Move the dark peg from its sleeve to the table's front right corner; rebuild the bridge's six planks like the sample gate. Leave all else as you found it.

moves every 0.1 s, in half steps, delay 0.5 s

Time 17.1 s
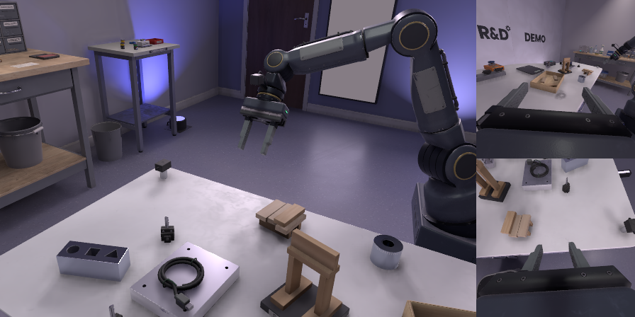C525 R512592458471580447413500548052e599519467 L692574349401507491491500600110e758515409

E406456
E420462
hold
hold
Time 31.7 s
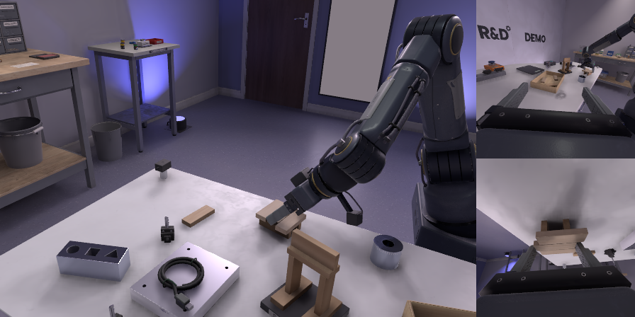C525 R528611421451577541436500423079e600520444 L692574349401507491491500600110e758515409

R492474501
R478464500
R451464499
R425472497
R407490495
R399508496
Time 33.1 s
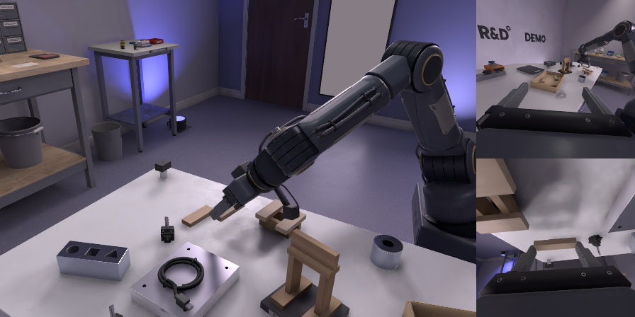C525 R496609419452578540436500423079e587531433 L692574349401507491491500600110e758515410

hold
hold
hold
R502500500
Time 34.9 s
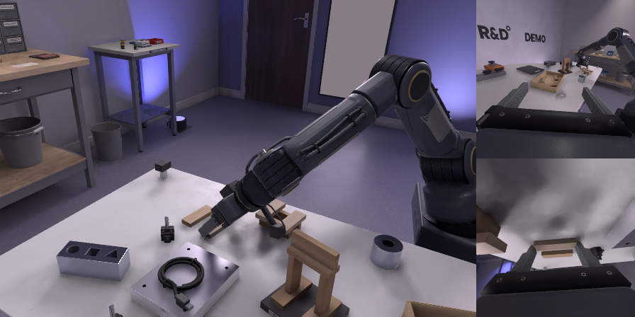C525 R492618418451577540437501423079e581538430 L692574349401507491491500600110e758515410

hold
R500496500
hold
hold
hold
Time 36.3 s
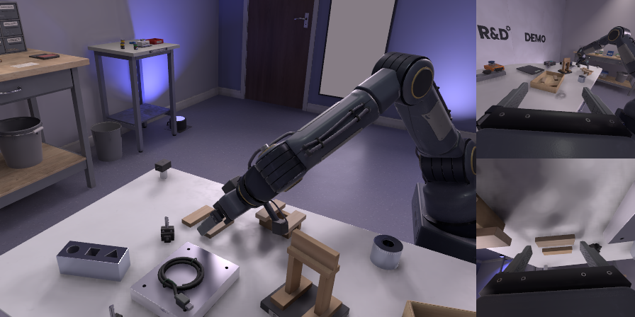C525 R493614417452578540436499423097e582537430 L692574349401507491491500600110e758515410

R521480506470524497500
R523484506472524497463
R523486508472524499500
R525486509470524499500
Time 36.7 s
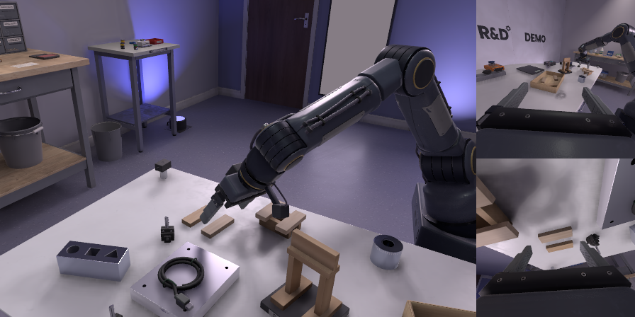C525 R496609416457584533426489433097e584533434 L692574349401507491491500600110e758515410

R526488511470524497500
R528490511472522497500
R531492510472522497500
R531492510470524497500
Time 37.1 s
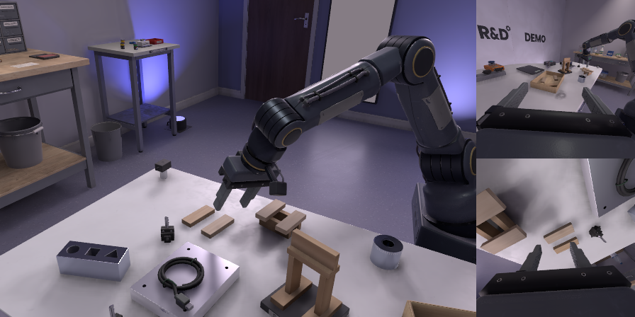C525 R500605417464591521416478451057e586530440 L692574349401507491491500600110e758515410

R530492512470524497500
R530494512472524497500
R530496512470524499500
R530498512470524499500
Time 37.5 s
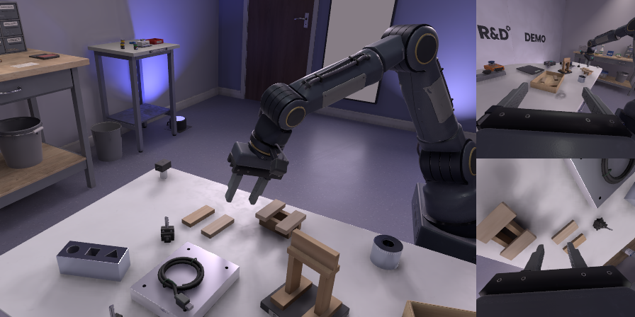C525 R505603419468595507408472471046e590525448 L692574349401507491491500600110e758515409

R528496511472524497500
R528498511470524497500
R526498511470524497500
R525498511472522497500
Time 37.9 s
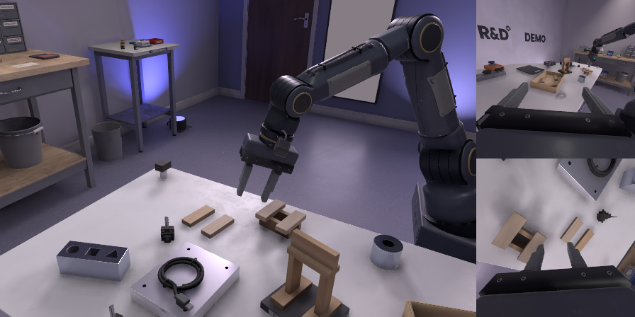C525 R512602421470595492405470495046e595521456 L692574349401507491491500600110e758515409

R523500508472524497500
R521500508470524499500
R519500508470522499500
R517500507470522497500
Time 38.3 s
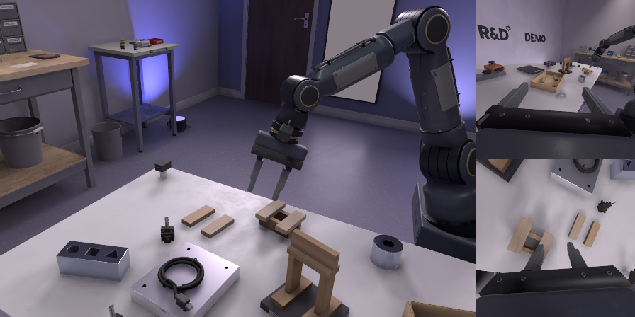C525 R517602424469592477405473518046e602517463 L692574349401507491491500600110e758515409

R513500504472524497500
R510500502472524497500
R506502501472522499500
R502504500478518498500
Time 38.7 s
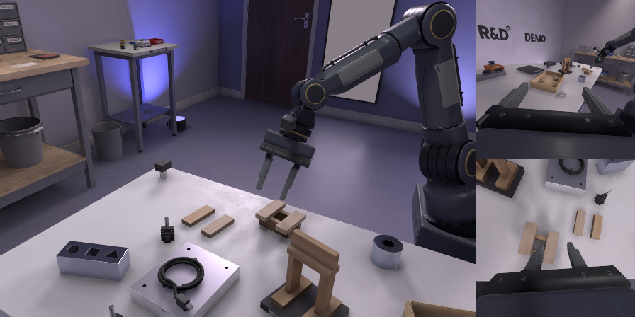C525 R522602425466586463410481540046e607515468 L692574349401507491491500600110e758515409

R500506500484512499500
R500506498492506499500
R500504500498502500500
hold
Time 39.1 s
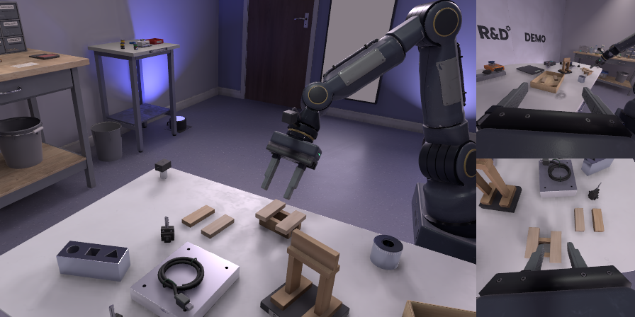C525 R524602426460578452418494557046e611514471 L692574349401507491491500600110e758515409

R500500500
hold
hold
hold
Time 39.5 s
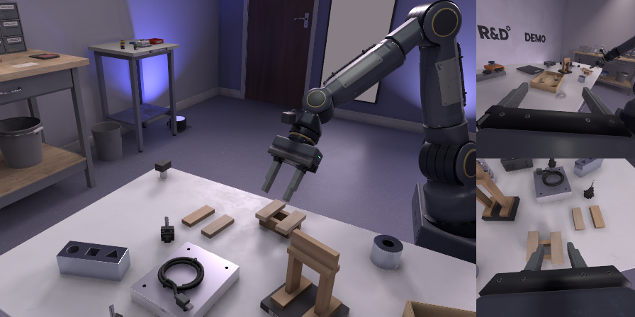C525 R524604426457574448423500564046e611514471 L692574349401507491491500600110e758515409

R500504500
R498512498
R495522495
R491528492
R491528492
R493522493498500500475
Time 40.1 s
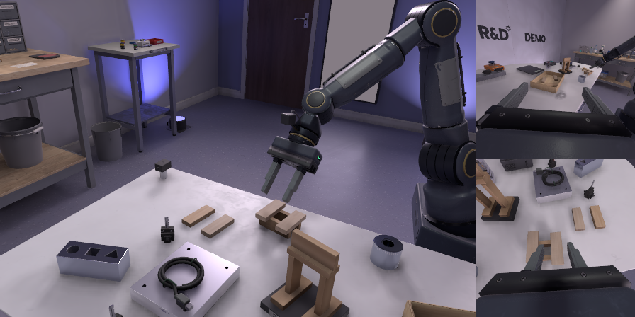C525 R524604425457574448423500564046e611515470 L692574349401507491491500600110e758515409

R496512497
R498508498
hold
hold
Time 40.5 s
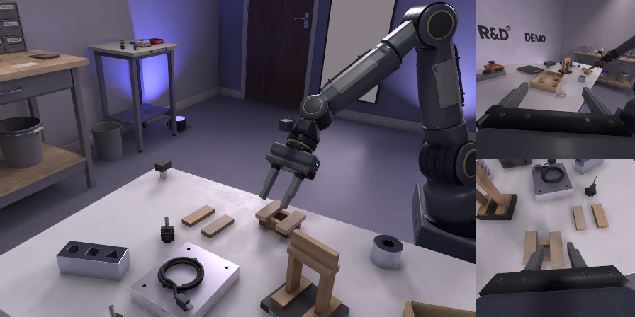C525 R523608424457574448423500564046e607516468 L692574349401507491491500600110e758515409

hold
hold
hold
R502494500
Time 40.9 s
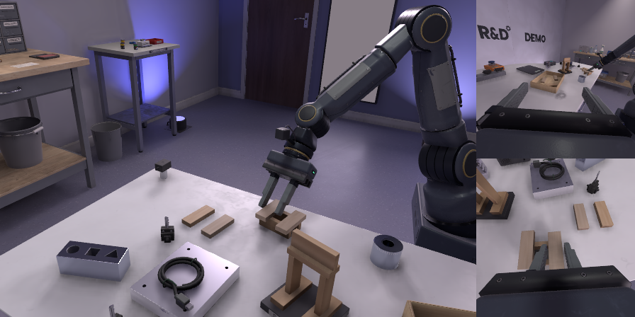C525 R521612423457574447423501564027e604517466 L692574349401507491491500600110e758515409

R502486500502498500500
R500478502504496501500
R500476502508494501500
R499482504518488503500
R497488506526482503500
R491492504530480503500
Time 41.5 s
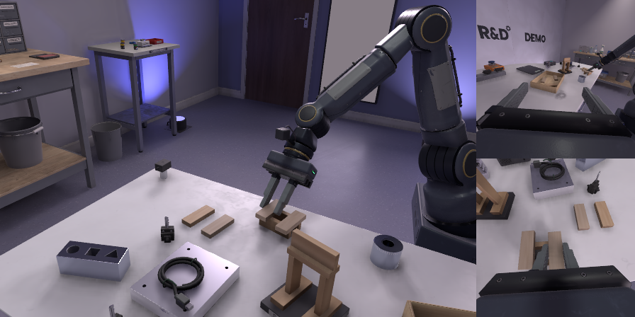C525 R522612423457574447423501564027e604517466 L692574349401507491491500600110e758515409

R487494504530480503500
R485494505530478503500
R483494505532478502500
R477492504532478502500
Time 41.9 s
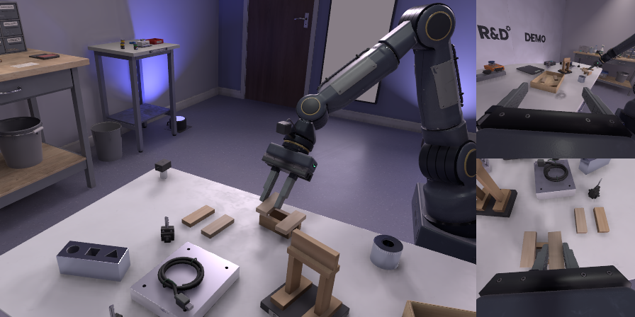C525 R521608423460578452419493558027e606516467 L692574349401507491491500600110e758515409

R475492504532478504500
R473492505532478504500
R469490504532478504500
R467490504530478503500
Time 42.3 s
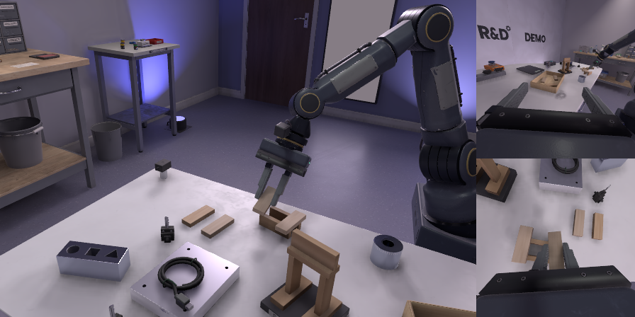C525 R518606424465587466410479539027e603517464 L692574349401507491491500600110e758515409

R467490504532478504500
R467492504532478504500
R465492504530478503500
R463490503532478504500
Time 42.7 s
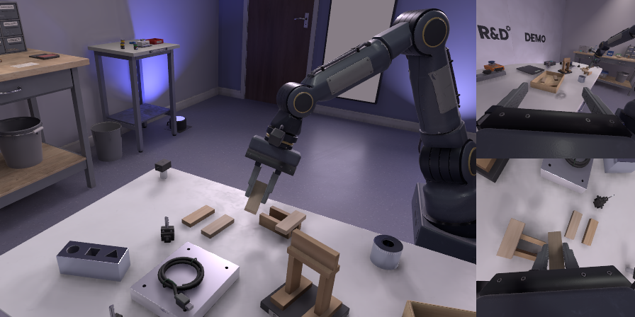C525 R512605425467592480406471521027e600518460 L692574349401507491491500600110e758515409

R465490504532478504500
R465492504532478504500
R462494505532478504500
R465494504532478504500
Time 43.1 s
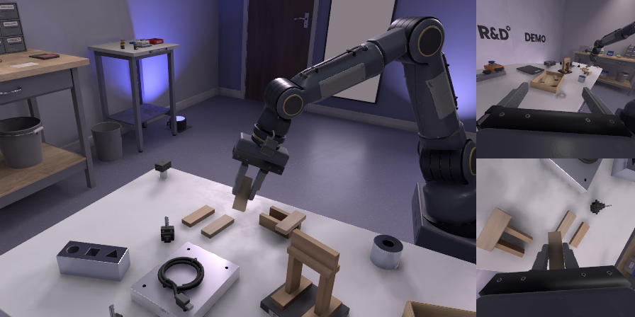C525 R505603425467594496406467497027e595521453 L692574349401507491491500600110e758515409

R467494504530478503500
R467494504532478504500
R469496504532478504500e480524476
R473498503532478504500
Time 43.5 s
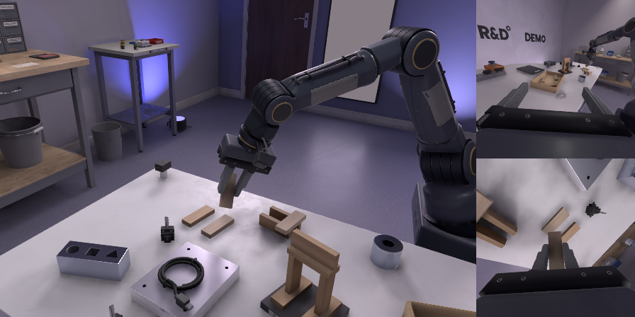C525 R497602426464592513409468474027e589526445 L692574349401507491491500600110e758515409

R475498506530478503500
R477500502530478503500
R481502503532478504500
R485504503532478504500
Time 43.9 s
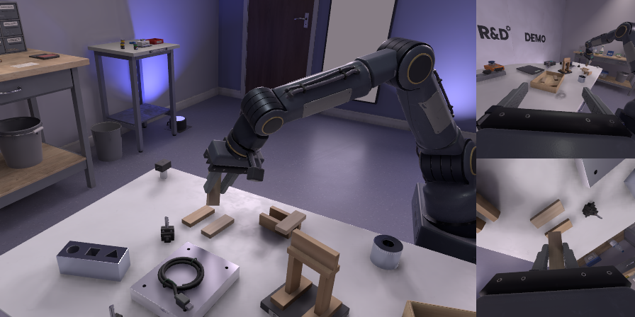C525 R489601426458587527415474453027e585531438 L692574349401507491491500600110e758515410

R489506504530480503500
R493506503524484502500
R498510502516488501500
R500508502508492501500
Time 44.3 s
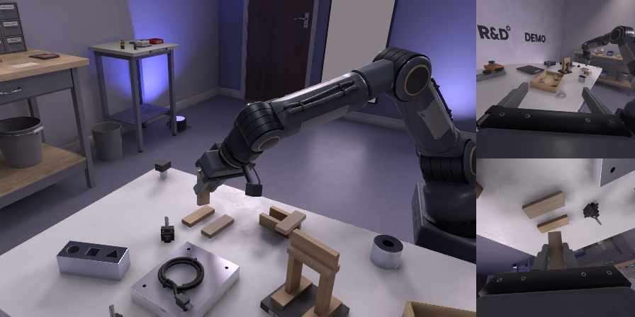C525 R484602426451578539425485436027e582535434 L692574349401507491491500600110e758515410

R500504502
R502502502500500500500
hold
R502500500
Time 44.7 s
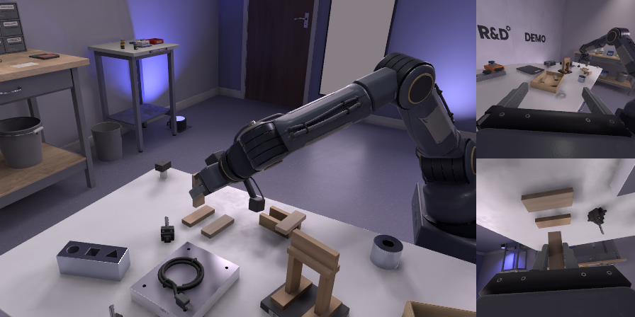C525 R481603427444569546435498424027e582538429 L692574349401507491491500600110e758515410

hold
hold
hold
R502502500
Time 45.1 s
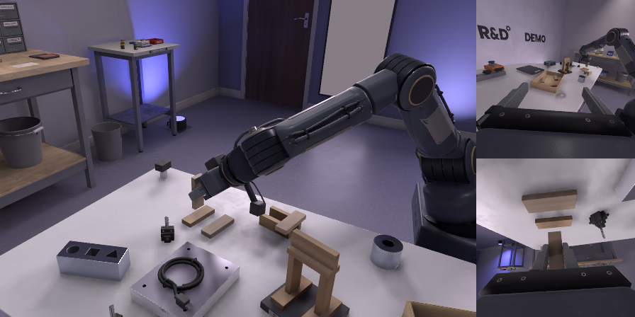C525 R481605427443568547436500423027e583538428 L692574349401507491491500600110e758515410

R502506500
R502510500
R502514502
R502514502
R502510500
R502504500
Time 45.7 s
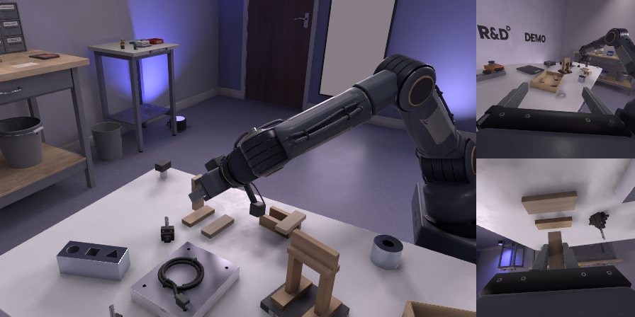C525 R481605427443568547436499423027e582538428 L692574349401507491491500600110e758515410

R502502500
hold
hold
hold
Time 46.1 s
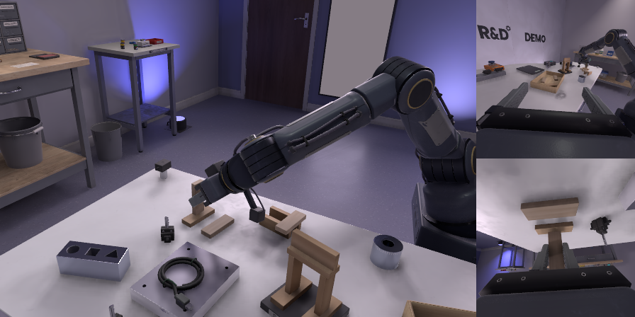C525 R481608427443568547436500423027e582539427 L692574349401507491491500600110e758515410

R502498502500500500518
hold
hold
hold
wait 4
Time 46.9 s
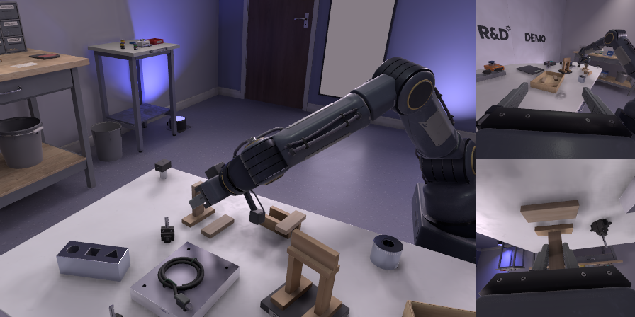C525 R481609427443568547436500423027e582540427 L692574349401507491491500600110e758515410

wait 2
R507496497
R514492492
R521484486498500500500
R528482483496502499500
R528484483488508500500
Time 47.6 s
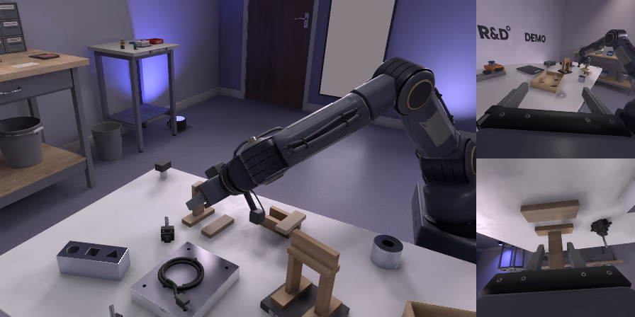C525 R481609427443568547436500423045e582540427 L692574349401507491491500600110e758515410

R523490488482514499500
R520492493474520497500
R521496498470522497500
R522496500468522498500
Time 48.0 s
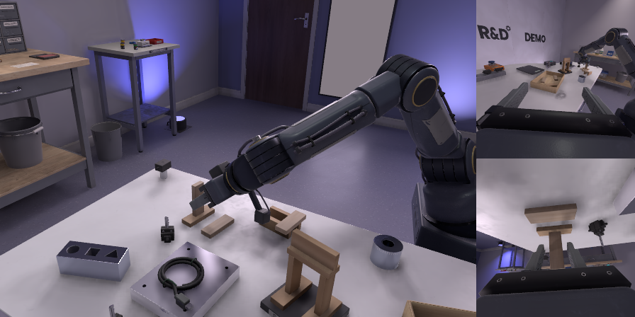C525 R484607424443568546436499423045e583538427 L692574349401507491491500600110e758515410

R529496499466524498500
R533496498468522496500
R535496498468522496500
R539496499468522496500
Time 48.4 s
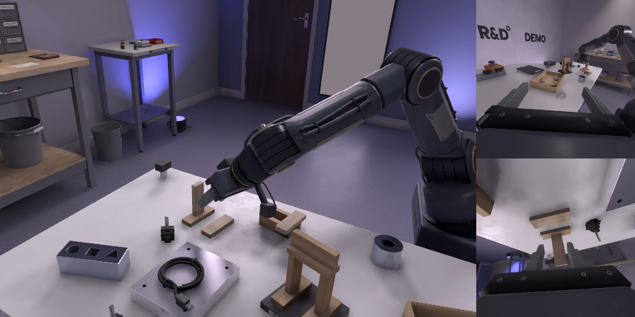C525 R489606422450577540427487433045e585534430 L692574349401507491491500600110e758515410

R543496498468522496500
R545496496468524496500
R545496496468524498500
R547496496468522498500
